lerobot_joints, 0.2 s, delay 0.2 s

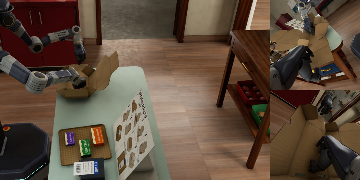R joints 30 72 -111 75 103 -34 -42, 497 -31 742, 1 1 -100, 26 97 1, 34, tips 16 13 109, 15 81 110, 6 43 74, -10 40 66, -22 39 59. L joints 34 38 -13 56 57 -102 -97, 502 272 755, 4 -21 -98, -16 96 -21, 26, tips 16 -18 106, 16 -76 107, 6 -43 74, -10 -40 66, -21 -39 59. Torso joints 529. Base. Camera 598 -1757 2054, 12 79 -60, 99 -13 4
{"right_j1.pos": 30.4, "right_j2.pos": 72.3, "right_j3.pos": -110.6, "right_j4.pos": 74.9, "right_j5.pos": 103.1, "right_j6.pos": -34.0, "right_j7.pos": -42.1, "right_grip.pos": 35, "right_thumb_x.pos": 16.0, "right_thumb_y.pos": 13.0, "right_thumb_z.pos": 109.2, "right_index_x.pos": 15.2, "right_index_y.pos": 80.6, "right_index_z.pos": 110.3, "right_middle_x.pos": 6.1, "right_middle_y.pos": 43.4, "right_middle_z.pos": 74.4, "right_ring_x.pos": -10.0, "right_ring_y.pos": 40.3, "right_ring_z.pos": 65.9, "right_little_x.pos": -21.7, "right_little_y.pos": 39.4, "right_little_z.pos": 59.4, "left_j1.pos": 34.5, "left_j2.pos": 37.7, "left_j3.pos": -13.2, "left_j4.pos": 55.6, "left_j5.pos": 56.7, "left_j6.pos": -102.2, "left_j7.pos": -97.4, "left_grip.pos": 27, "left_thumb_x.pos": 16.1, "left_thumb_y.pos": -18.5, "left_thumb_z.pos": 106.5, "left_index_x.pos": 16.3, "left_index_y.pos": -75.7, "left_index_z.pos": 107.3, "left_middle_x.pos": 5.9, "left_middle_y.pos": -43.3, "left_middle_z.pos": 74.0, "left_ring_x.pos": -9.6, "left_ring_y.pos": -40.0, "left_ring_z.pos": 65.9, "left_little_x.pos": -21.3, "left_little_y.pos": -39.3, "left_little_z.pos": 59.5, "t1.pos": 529.3, "forward.pos": 0.0, "left.pos": 0.0, "turn_left.pos": 0.0}

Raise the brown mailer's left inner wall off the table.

{"right_j1.pos": 30.1, "right_j2.pos": 71.1, "right_j3.pos": -111.0, "right_j4.pos": 73.6, "right_j5.pos": 103.1, "right_j6.pos": -33.9, "right_j7.pos": -43.0, "right_grip.pos": 38, "right_thumb_x.pos": 17.5, "right_thumb_y.pos": 11.1, "right_thumb_z.pos": 111.4, "right_index_x.pos": 14.1, "right_index_y.pos": 83.8, "right_index_z.pos": 112.3, "right_middle_x.pos": 6.3, "right_middle_y.pos": 43.5, "right_middle_z.pos": 74.8, "right_ring_x.pos": -10.1, "right_ring_y.pos": 40.3, "right_ring_z.pos": 66.2, "right_little_x.pos": -21.3, "right_little_y.pos": 39.0, "right_little_z.pos": 59.4, "left_j1.pos": 33.4, "left_j2.pos": 37.1, "left_j3.pos": -13.4, "left_j4.pos": 53.2, "left_j5.pos": 56.3, "left_j6.pos": -99.6, "left_j7.pos": -99.0, "left_grip.pos": 27, "left_thumb_x.pos": 15.9, "left_thumb_y.pos": -18.8, "left_thumb_z.pos": 106.1, "left_index_x.pos": 16.3, "left_index_y.pos": -75.3, "left_index_z.pos": 107.2, "left_middle_x.pos": 5.9, "left_middle_y.pos": -43.3, "left_middle_z.pos": 74.1, "left_ring_x.pos": -9.7, "left_ring_y.pos": -40.0, "left_ring_z.pos": 66.0, "left_little_x.pos": -20.6, "left_little_y.pos": -39.2, "left_little_z.pos": 59.3, "t1.pos": 528.5, "forward.pos": 0.0, "left.pos": 0.0, "turn_left.pos": 0.0}
